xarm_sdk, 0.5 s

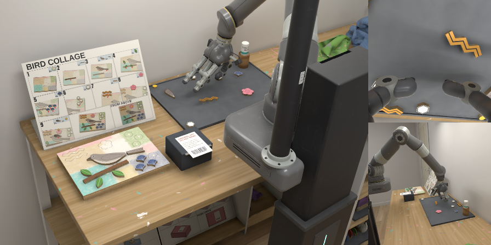R 602 -164 60, 13 12 -98, -13 99 11, 34, tips 0 -30 158, 30 124 157, 0 28 161, -30 125 157. Base. Camera -720 960 1136, 64 -48 -60, -58 -81 3
arm.set_servo_cartesian([601.7, -164.0, 59.9, 173.9, 8.3, -173.3])
arm.set_gripper_position(189)
arm.move_thumb(0.0, -29.5, 157.9)
arm.move_index(30.3, 124.4, 156.9)
arm.move_middle(0.0, 27.6, 160.6)
arm.move_ring(-30.3, 124.6, 157.1)
base.move(0.0, 0.0, 0.0)

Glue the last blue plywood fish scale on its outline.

arm.set_servo_cartesian([624.9, -296.5, 58.6, 174.0, 8.8, -173.7])
arm.set_gripper_position(191)
arm.move_thumb(0.0, -29.8, 158.4)
arm.move_index(30.3, 124.2, 157.1)
arm.move_middle(0.0, 27.7, 160.5)
arm.move_ring(-30.3, 124.1, 157.6)
base.move(0.2, 0.0, 0.0)
